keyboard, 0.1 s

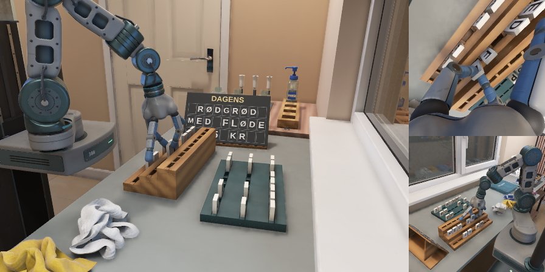R -108 342 903, 21 98 7, 93 -18 -33, 6, tips 0 -11 156, 126 0 136, 0 14 159, -126 0 136. Base. Camera 449, 0 33 94, 100 -1 0

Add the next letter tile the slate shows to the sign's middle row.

> f1 w1 k1 x6
